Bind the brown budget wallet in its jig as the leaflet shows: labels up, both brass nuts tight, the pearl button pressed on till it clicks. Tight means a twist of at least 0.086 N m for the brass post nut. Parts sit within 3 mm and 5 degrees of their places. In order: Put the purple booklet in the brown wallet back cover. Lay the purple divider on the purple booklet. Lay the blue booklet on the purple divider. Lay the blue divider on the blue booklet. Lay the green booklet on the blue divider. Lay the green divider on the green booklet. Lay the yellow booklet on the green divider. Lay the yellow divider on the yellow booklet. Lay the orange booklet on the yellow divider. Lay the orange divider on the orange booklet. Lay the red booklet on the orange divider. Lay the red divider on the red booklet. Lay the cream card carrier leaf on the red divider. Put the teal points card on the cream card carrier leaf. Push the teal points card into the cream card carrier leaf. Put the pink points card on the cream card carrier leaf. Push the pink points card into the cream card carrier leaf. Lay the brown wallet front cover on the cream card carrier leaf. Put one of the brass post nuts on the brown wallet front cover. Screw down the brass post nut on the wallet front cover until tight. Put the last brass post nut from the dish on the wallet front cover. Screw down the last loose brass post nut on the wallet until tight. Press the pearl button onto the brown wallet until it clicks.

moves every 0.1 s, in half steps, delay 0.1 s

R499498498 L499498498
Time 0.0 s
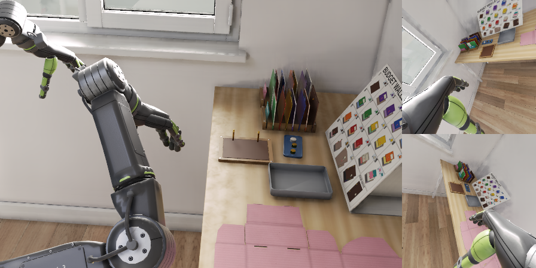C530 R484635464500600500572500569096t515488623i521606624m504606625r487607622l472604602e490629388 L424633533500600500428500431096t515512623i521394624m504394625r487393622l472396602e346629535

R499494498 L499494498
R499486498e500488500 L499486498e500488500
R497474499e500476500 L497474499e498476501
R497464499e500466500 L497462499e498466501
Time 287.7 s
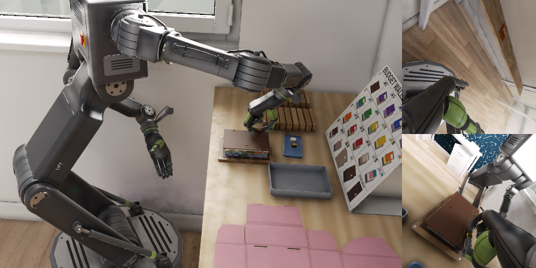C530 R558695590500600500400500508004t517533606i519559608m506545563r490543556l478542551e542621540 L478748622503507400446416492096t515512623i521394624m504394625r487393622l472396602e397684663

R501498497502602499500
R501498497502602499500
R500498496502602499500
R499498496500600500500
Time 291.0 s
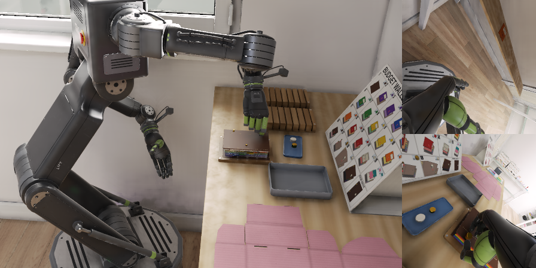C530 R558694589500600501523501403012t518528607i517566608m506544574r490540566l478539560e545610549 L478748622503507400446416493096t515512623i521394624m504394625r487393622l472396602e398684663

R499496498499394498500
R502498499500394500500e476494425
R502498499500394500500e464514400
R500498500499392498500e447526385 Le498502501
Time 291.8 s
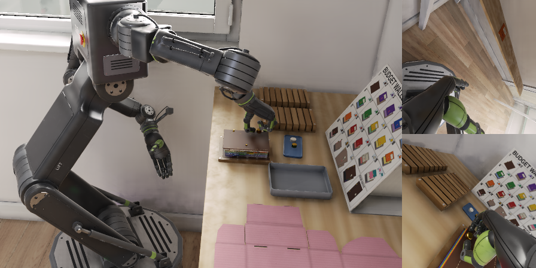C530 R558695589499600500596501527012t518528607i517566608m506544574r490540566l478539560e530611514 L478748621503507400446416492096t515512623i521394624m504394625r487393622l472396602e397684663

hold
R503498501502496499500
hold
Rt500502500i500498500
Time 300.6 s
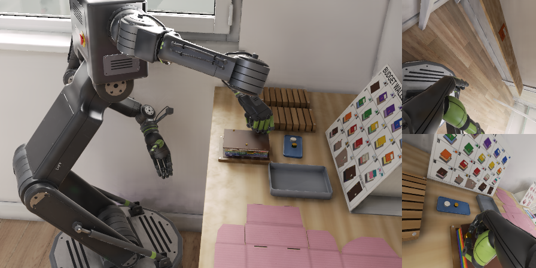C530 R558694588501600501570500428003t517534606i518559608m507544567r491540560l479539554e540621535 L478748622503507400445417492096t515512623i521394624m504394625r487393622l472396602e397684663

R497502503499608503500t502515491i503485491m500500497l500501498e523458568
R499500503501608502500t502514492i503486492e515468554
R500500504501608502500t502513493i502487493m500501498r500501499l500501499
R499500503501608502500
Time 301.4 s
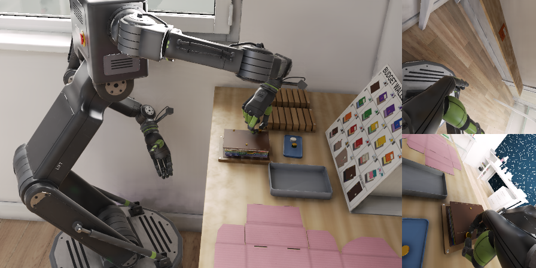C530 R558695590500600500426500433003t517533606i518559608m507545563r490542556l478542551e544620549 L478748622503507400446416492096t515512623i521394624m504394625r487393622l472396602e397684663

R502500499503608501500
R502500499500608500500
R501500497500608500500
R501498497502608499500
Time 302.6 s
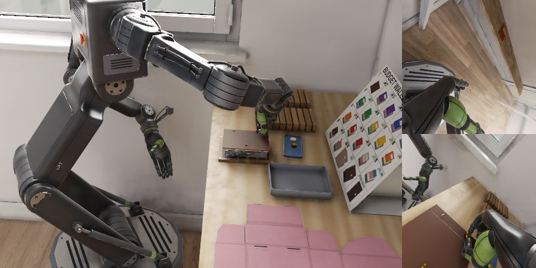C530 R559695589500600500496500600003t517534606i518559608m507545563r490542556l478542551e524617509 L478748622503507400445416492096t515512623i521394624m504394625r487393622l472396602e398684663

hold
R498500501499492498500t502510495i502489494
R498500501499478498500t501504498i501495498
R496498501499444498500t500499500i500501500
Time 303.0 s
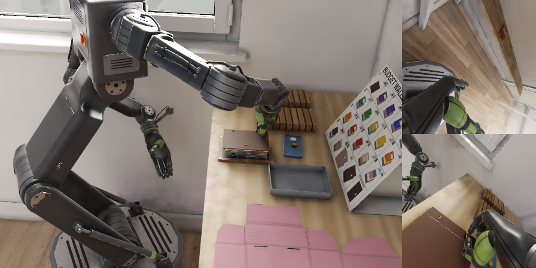C530 R559695589500600500498500600003t518534606i518559608m507545563r490542556l478542551e524618509 L478748622503507400446416492096t515512623i521394624m504394625r487393622l472396602e398684663

R497498503500410500500t500497500i500503500
R498498505500394500500t499495500i499504499
R498496505500392500500t499495500i499504499
R497496503499392498500t499498500m500500501r500500501l500500501
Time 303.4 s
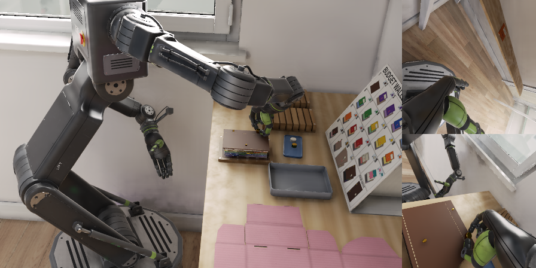C530 R559695589500600501437500578009t517530606i518563607m507545563r490542556l478542551e533622522 L478748621503507400446416492096t515512623i521394624m504394625r487393622l472396602e398684663

R497496503499392498500i500502500m500499505r500500503l500499504
R496496501499392498500m500499506r500499504l500499503
R498498501497390499500m500500506r500498507l501498505
R498498501497392497500t501500500m500500506l500500503e526490569
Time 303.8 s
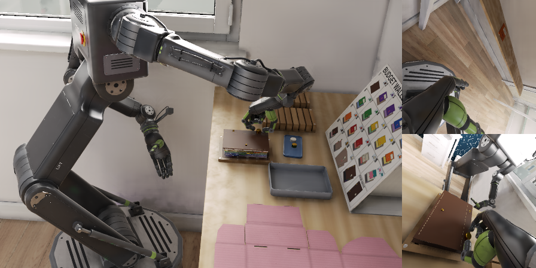C530 R558694590500600501402500518011t517529606i518565607m507544567r490542559l478541554e539623535 L478748622503507400446416492096t515512623i521394624m504394625r487393622l472396602e398684663

R498498501499392496500m500500505r500500503l500500503
R497496499499392496500r500500502l500500502
R497496499499392498500m500500502r500500502e512472536
R497498499499392498500e511454528
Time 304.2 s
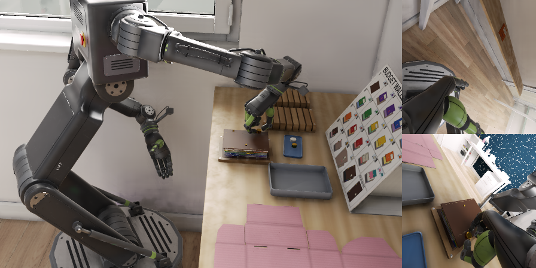C530 R558694590500600501425501433011t518528606i518565607m507544573r490541564l478540558e544619548 L478748622503507400446416492096t515512623i521394624m504394625r487393622l472396602e397685663

R497498499499390496500l501500501
R499498498499392498500
R499498496497392499500e500474496
R499498496497394499500l500499501
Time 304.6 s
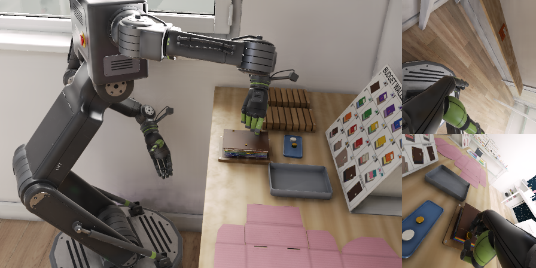C530 R558694589500600501488501401011t518528606i518565607m507544574r490540566l479540559e545614550 L478748622503507400446416493096t515512623i521394624m504394625r487393622l472396602e397685663

R499498498500394500500
R501498497500394500500
R502496499499394498500
R500498500499392498500e475498417
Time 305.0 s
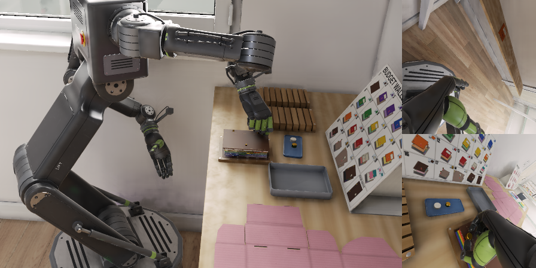C530 R558694588500600500563500423011t518528606i518565607m507544574r490540566l479539560e544608543 L478748622503507400446416493096t515512623i521394624m504394625r487393622l472396602e397684663

R500500500502392499500e459514393
R502500499502392499500e442522383 Le496502501
R502500499502392499500e431520388
R503498501499392498500e430514401
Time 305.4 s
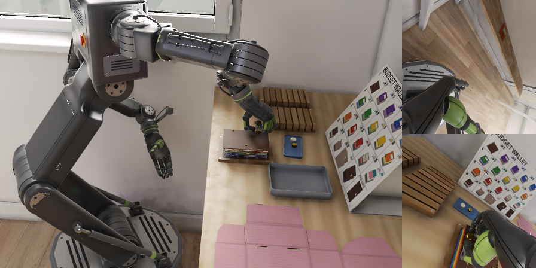C530 R558695589499600500600501493011t518528606i518565607m507544574r490540566l479539560e536610523 L478748622503507400446416492096t515512623i521394624m504394625r487393622l472396602e397685663

R504498500501400497500
R504496500504438499500
R504496500504478499500
hold
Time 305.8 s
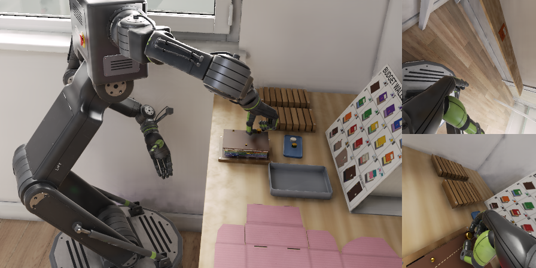C530 R558695589500600500583500556011t518528606i518565607m507544574r490540566l479539560e525610509 L478748621503507400445417492096t515512623i521394624m504394625r487393622l472396602e397684663

hold
R501498502
hold
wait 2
R501500502498500501500
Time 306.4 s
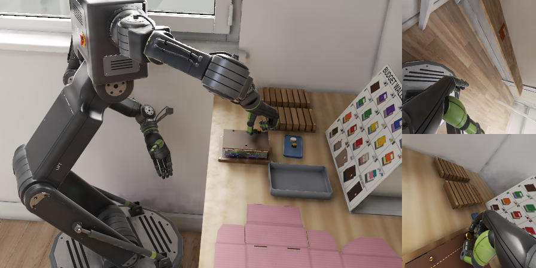C530 R559695589501600501582499558011t518528606i518565607m507544574r490540566l479539560e524610508 L478748621503507400446416492096t515512623i521394624m504394625r487393622l472396602e397684663

hold
hold
hold
R498498501500504500500t500505500i500496500
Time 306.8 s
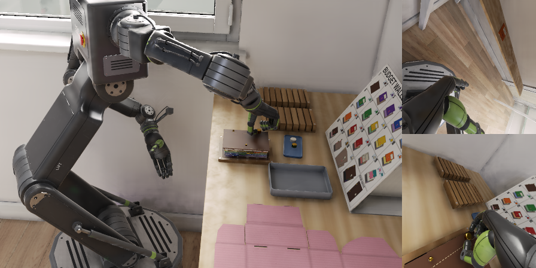C530 R559695589500600500582500558011t518528606i518565607m507544574r490540566l479539560e525610509 L478748622503507400446416492096t515512623i521394624m504394625r487393622l472396602e397684663

R498498501500508500500
R499498503500516500500i500496500e501512502
R499498503500528500500t500498500i501496500
R498498501500560500500t500500499i500498499
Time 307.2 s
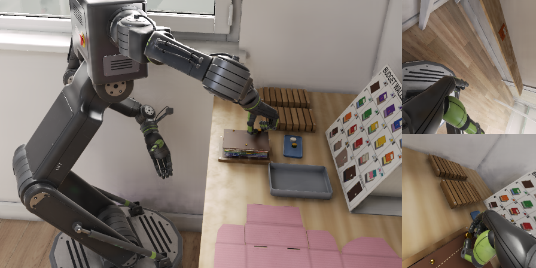C530 R559695588500600500587500550006t518532606i518561607m507544574r490540566l479539560e525611509 L478748621503507400446416492096t515512623i521394624m504394625r487393622l472396602e397684663

R498498501500590500500t501509495i502491495m500500498r500500498l500500498
R497500503500604500500t502519490i503484489m500500497r500500497l501500497e555524579
R497498503500608500500t503523487i504481487m500500497
R497498503498608501500t504522487m500500497r500500497l501501497e549522590
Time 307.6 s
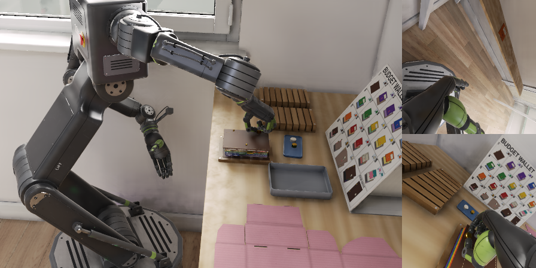C530 R558695588500600501597500476003t516533605i520559607m507544571r490540563l479539557e535617523 L478748621503507400445417492096t515512623i521394624m504394625r487393622l472396602e397684663

R497498503498608501500t505523486i504479486m500500497r500500497
R497498503498608501500t505522487i504479487m500500497l500500498
R497500503499608503500t505520488i504480488m500500497r500500497l500500498e525508574
R497502503499608503500t505519488i504482488m500500497l500500498e526476576
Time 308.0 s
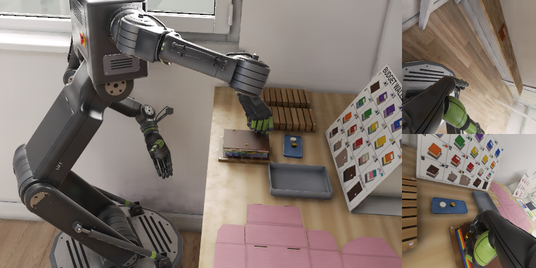C530 R558695589500600501551501414003t516534606i518559607m507544568r490540560l479540554e542622540 L478748622503507400445417492096t515512623i521394624m504394625r487393622l472396602e397684663

R497502503499608503500t505517490i504484490m500500497r500501497l500501498e522456566
R499500503501608502500t504516491i503485491m500500497l500501498e515468552
R501500502501608502500t503515492i503486492m500500497e507478529
R501500504501608502500t503514492m500501498r499501499l500501499
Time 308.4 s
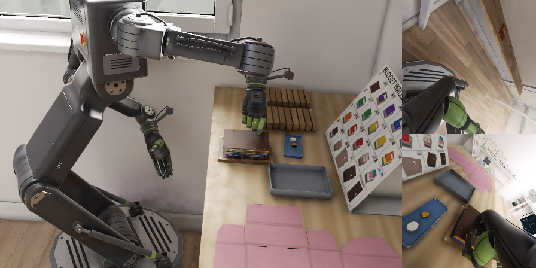C530 R557695589500600500483500401003t517534606i518559607m507544564r490541558l479541552e545616549 L478748622503507400445416493096t515512623i521394624m504394625r487393622l472396602e397684663

R501500502501608502500i503487492r499501499l500501499
R503500501503608501500t503513493i503487493
R503500501500608500500r500501499
R504500499500608500500
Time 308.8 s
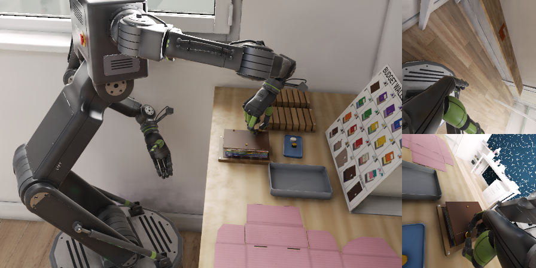C530 R557695590500600500418500443003t516534606i523559608m507545563r490542557l478542551e545617549 L478748622503507400446416492096t515512623i521394624m504394625r487393622l472396602e397684663

R506500498502608499500
R505500496502610499500
R503500497503608501500t505512493
R502500495503608501500t506511494
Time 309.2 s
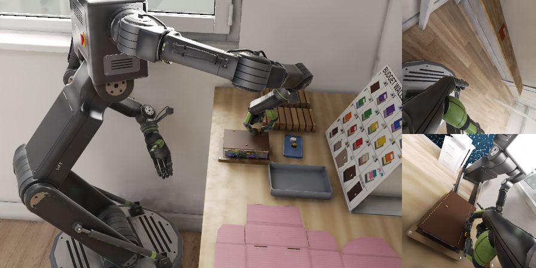C530 R558695590500600500402500520002t515534606i526558608m507545563r490542556l478542551e541620538 L478748622503507400446416492096t515512623i521394624m504394625r487393622l472396602e397684663

R500500496500608500500
R498500494500610500500
R498500494502608499500t506510494
R498500494502600499500i494489493
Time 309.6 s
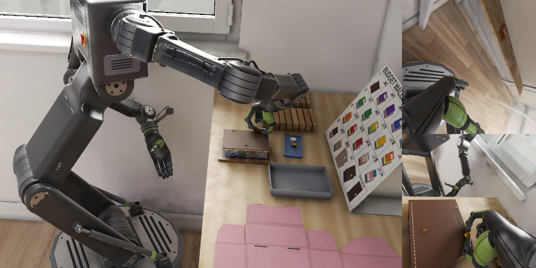C530 R559695590500600499446501584003t516534606i526558608m507545563r490542556l478542551e533619521 L478748622503507400446416492096t515512623i521394624m504394625r487393622l472396602e397684663

R498502494500594500500t507510495
R497500497502568499500i497490494r500501500
R498500501502530499500i502491496
R496500501
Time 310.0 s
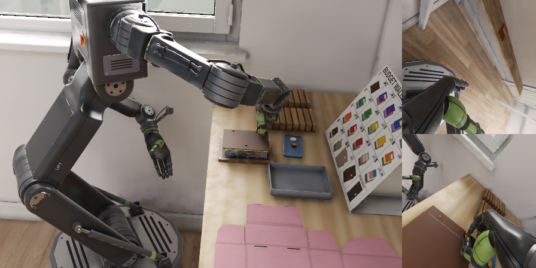C530 R559695589500600500501500600003t520534606i518559608m507545563r490543556l478542551e525616509 L478748621503507400446416492096t515512623i521394624m504394625r487393622l472396602e397684663

hold
R498498501500500500500
hold
Rt501510495i502490494
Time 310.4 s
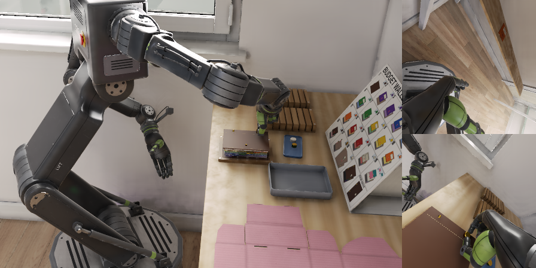C530 R560695589500600500502500600003t521534606i518559608m507545563r490543556l478542551e524616509 L478748622503507400446416492096t515512623i521394624m504394625r487393622l472396602e397684663

hold
hold
R498498501
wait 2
Rt499510495
R498498501500498500500t499507497i501493496
R497500503500492500500t500502499i500498499
R495500504500474500500t501498500i500501500
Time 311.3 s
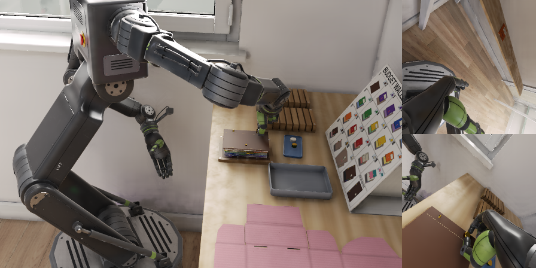C530 R560695589500600500501500600003t521534606i518559608m507545563r490543556l478542551e524616509 L478748622503507400446416492096t515512623i521394624m504394625r487393622l472396602e397684663

R495500504499440498500t501496500i499504500
R495498504499410498500t500494501i499507500m500500501r500499501l500500501
R497496503500396500500t498494501m500499505r500498503l500498504
R498496505500392500500t497498500m500500506r500497504l500499503
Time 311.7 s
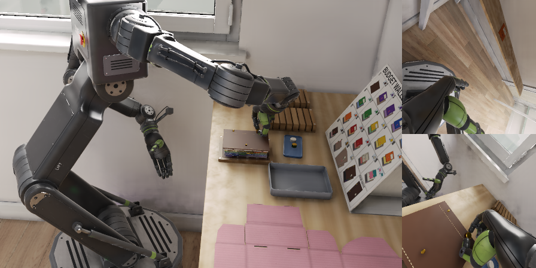C530 R559695589500600500461500592009t521530606i518563608m507545563r490543556l478542551e529619515 L478748621503507400446416492096t515512623i521394624m504394625r487393622l472396602e397684663

R498498505500392500500i500500499m500500506r500499506l501498505
R499498503499392498500i500499500m499500506r500499505l501500503
R498496501499392498500t499501500r500500504l500500503e535498581
R496498500497392499500m500499504l500500502
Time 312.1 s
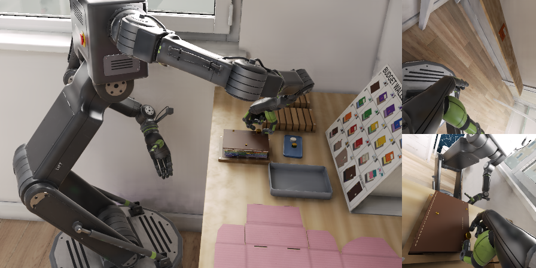C530 R558695590500600501406500535013t518527606i517566608m507544570r490540563l479540556e539622532 L478748622503507400446416492096t515512623i521394624m504394625r487393622l472396602e397684663

R497498499497392499500m500500502r500500502
R497498499499392496500m500500501
R497496499499392496500l501500501
R497498499497392497500r500500501e510480535
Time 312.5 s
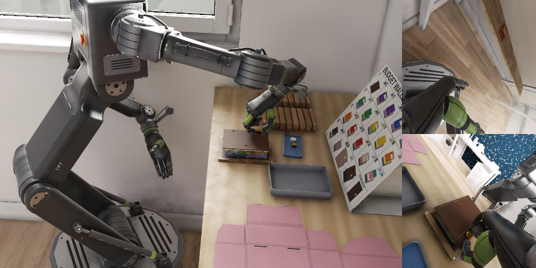C530 R558695590500600501410500457012t518528606i517566608m506544574r490540565l478540558e543621545 L478748622503507400446416492096t515512623i521394624m504394625r487393622l472396602e397684663

R499498498497392497500e509464529
R499498498499392498500e507458519
R499496498500392500500
R499498496499392498500
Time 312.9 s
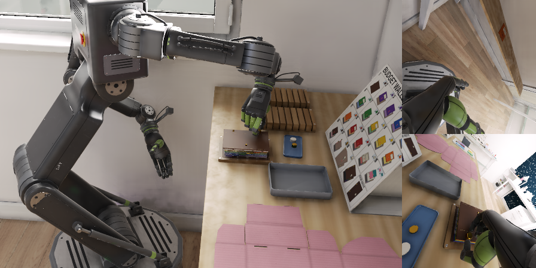C530 R558695589500600501470501405011t518528606i517566608m506544574r490540566l479540559e545614551 L478748622503507400446416493096t515512623i521394624m504394625r487393622l472396602e397684663

R499498496499394498500
R499498498499394498500
R502498499499394498500
R502498499500394500500e483484436
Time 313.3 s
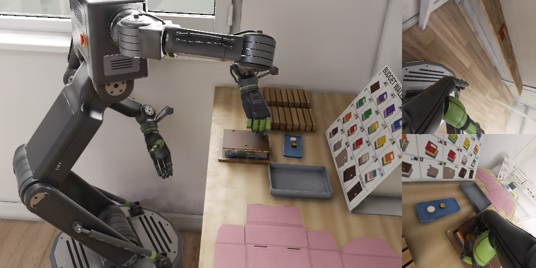C530 R558695589500600501557500418011t518528606i517566608m506544574r490540566l479540559e544608543 L478748622503507400446416492096t515512623i521394624m504394625r487393622l472396602e397684663

R500498500500392500500e473496416
R500498500499392498500e459510398 Le499500498
R502500499499394498500e444520387
R502500499502394499500e429528388
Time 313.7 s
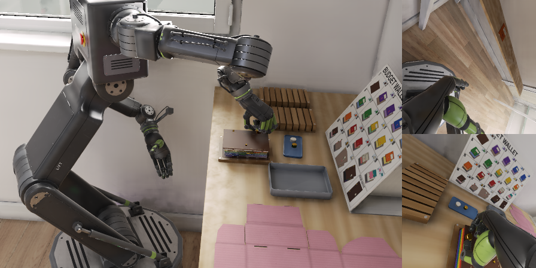C530 R558695589500600500597500475011t518528606i517566608m506544574r490540566l479540559e539608529 L478748622503507400446416492096t515512623i521394624m504394625r487393622l472396602e397684663

R504498500502392499500
R504498500501402497500
R504496500503442497500
hold
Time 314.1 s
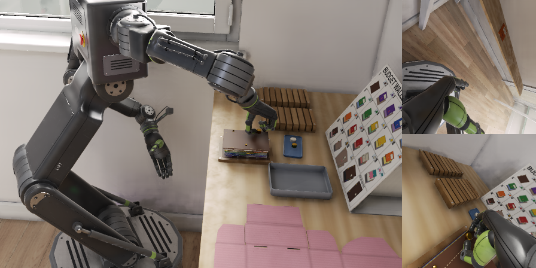C530 R558695589500600499586500550011t518528606i517566608m506544574r490540566l479540559e526610510 L478748621503507400445417492096t515512623i521394624m504394625r487393622l472396602e397684663

R503498501
hold
Rt500505500i501494500
R500498500500504500500e497506497
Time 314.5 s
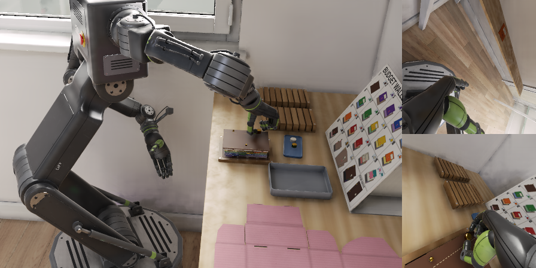C530 R559695589501600501582499558011t518528606i517566608m506544574r490540566l479540559e525610509 L478748622503507400446416492096t515512623i521394624m504394625r487393622l472396602e397684663

R498500501498508501500i501494500e497514497
R499500503498516501500t500501499i500498498
R499498503500532500500t501509495i502491494m500500498r500500498l500500499
R498498501501564502500t502518490i503484489m500500497r500500497l500500497
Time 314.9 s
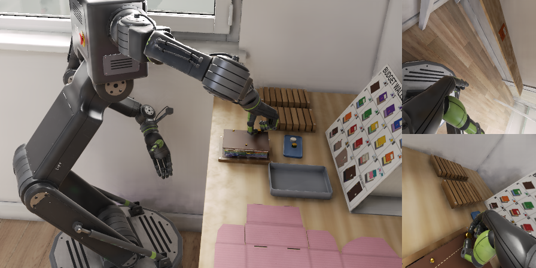C530 R559695588500600500585500552005t518532607i518560608m506544574r490540566l479540559e525612509 L478748621503507400445417492096t515512623i521394624m504394625r487393622l472396602e397684663

R498498501501592502500t503522486i504480486m500500497
R497500503500606500500t503521487i504481487m500500497r500500497e557524583
R497500503500608500500t503522487i504479487m500500497r500500497l501501498e557520593
R497500503498608501500t503521488i504480488m500500497l501501498
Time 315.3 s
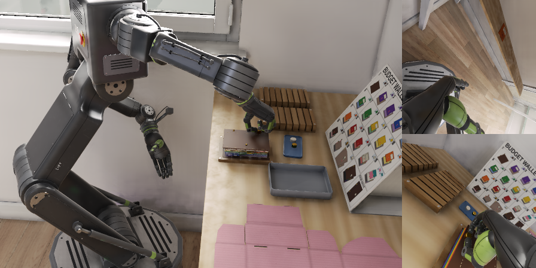C530 R558695588500600501600500494003t518534606i519559607m506544570r490540563l479540556e533616519 L478748621503507400445417492096t515512623i521394624m504394625r487393622l472396602e397684663

R497500503498608501500t502519488i504481488m500500497r500500497l500501498
R497500503499608503500t502518489i504483489m500500497l500500498e528526579
R497502503499606503500t502515491i503485491m500500497r500501497l500500498e525502574
R497502503499606503500t502514492i503486492m500500497l500500498e525472574
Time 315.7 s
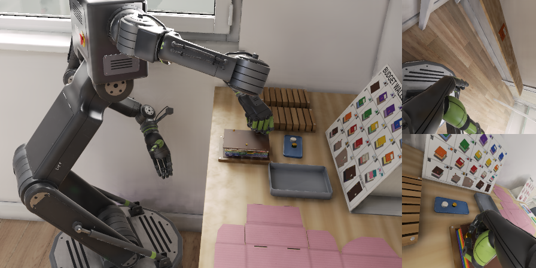C530 R558695589501600501565500424003t517534607i518559608m506544567r490540560l479541554e541621537 L478748622503507400446416492096t515512623i521394624m504394625r487393622l472396602e397684663

R498500505499608503500t502513493i503487493r500501498l500501498e521456563
R500500504501608502500t501512493i502488493m500501498r499501498e512476547
R501500504501608502500l500501499
R503500503501608502500i498488493r499501499
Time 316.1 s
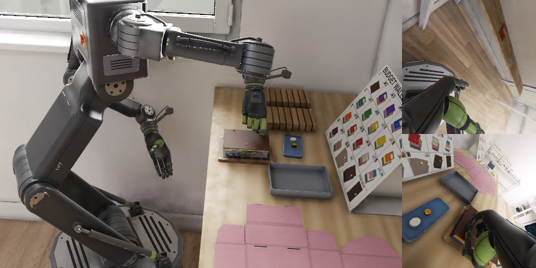C530 R557695589501600500491500400003t517534606i523559608m506544564r490541557l478541551e545615550 L478748622503507400445416492096t515512623i521394624m504394625r487393622l472396602e397684663

R500500504501608502500t502511494i502489494r500502499
R501500502502608499500
R501500502502608499500
R503500501502606499500e489506457
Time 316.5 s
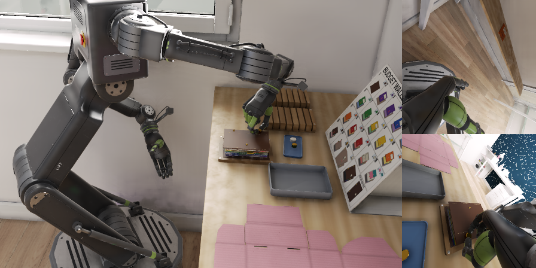C530 R558695590500600500422500437003t517534606i518559608m506545563r490543556l478542551e544620548 L478748622503507400446416492096t515512623i521394624m504394625r487393622l472396602e397684663

R503500501503606501500
R502500499503606501500
R502500499500608500500
R502500499500606500500
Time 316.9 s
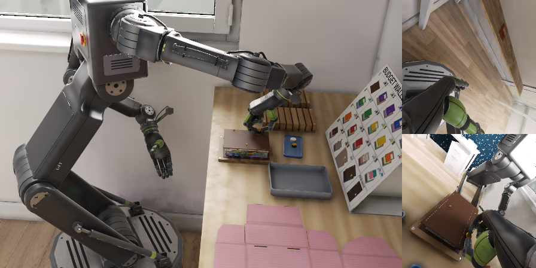C530 R558695590500600500403500522003t517534606i518559608m506545563r490543556l478542551e539621533 L478748622503507400446416492096t515512623i521394624m504394625r487393622l472396602e397684663

R501498497502606499500
R501500497502608499500
R501500497500606500500
R499500498500596500500
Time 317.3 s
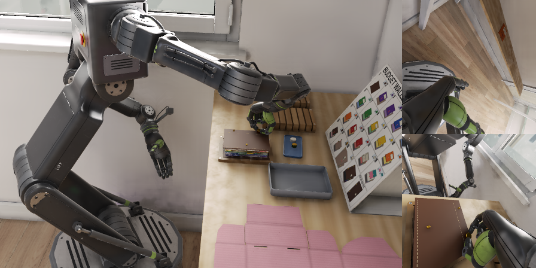C530 R559695590500600500440500580003t517534606i518559608m506545563r490543556l478542551e532620520 L478748622503507400446416492096t515512623i521394624m504394625r487393622l472396602e397684663

R499500498501590497500
R499500498501564497500
R497500499502528499500
hold
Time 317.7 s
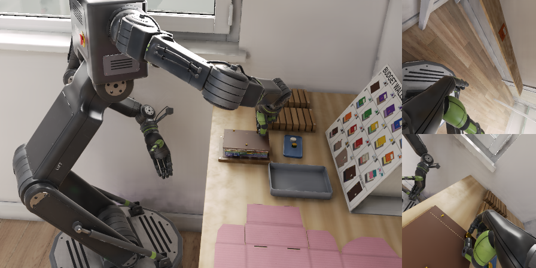C530 R559695589500600500499500600003t517534606i518559608m506545563r490543556l478542551e524617509 L478748621503507400445417492096t515512623i521394624m504394625r487393622l472396602e397684663

hold
R499500503499492498500t502508496i502492495
R499500503499478498500t500502499i500497499
R497498503499444498500t500499500i500501500
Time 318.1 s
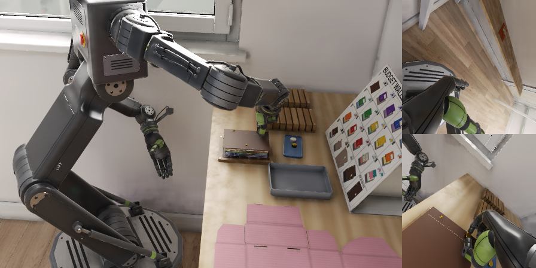C530 R559695589500600500498500600003t518534606i518559608m506545563r490543556l478542551e524617509 L478748621503507400446416492096t515512623i521394624m504394625r487393622l472396602e397684663

R497496503498410501500t499496501i499503500
R498496505500394500500t499494502i499506500m500500501
R498498505500390500500t499494501i499506499m500499505r500499502l500500503
R497498503499390498500t500498500i500504500m500500506r500498506l501498505
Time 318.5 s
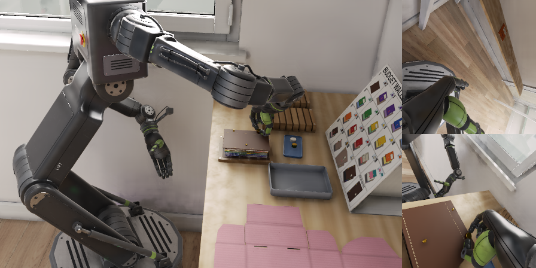C530 R559695589500600500445500584009t517530607i518562608m506545563r490543556l478542551e531621518 L478748621503507400446416492096t515512623i521394624m504394625r487393622l472396602e397684663

R497496503499392498500i500501500m500500506r500498504l500499503
R497496503499392498500m500500506r500498506l501498505
R496498501497390499500m500499505r500499505
R497498499497392499500
